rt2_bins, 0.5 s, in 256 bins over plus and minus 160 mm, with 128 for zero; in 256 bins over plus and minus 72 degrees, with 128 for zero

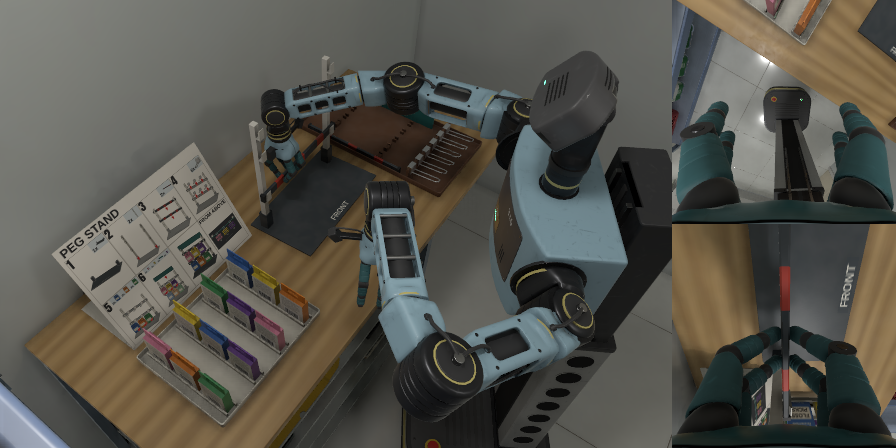R 609 -328 922, -5 -4 -100, -89 45 3, 4, tips 18 -9 130, 19 11 131, -19 11 131, -19 -9 130. L 366 86 1094, 6 -5 -100, 2 -100 6, 112, tips 19 66 131, 19 -66 131, -19 -66 131, -19 66 131. Base. Camera 376 724 2015, 6 -63 -77, -100 -10 0

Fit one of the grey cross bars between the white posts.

0 128 128 127 128 128 128 199 128 119 129 128 136 129 128 136 128 128 119 129 128 128 128 128 128 128 0 128 128 128 128 128 128 128 128 128 128 128 128 128 128 128
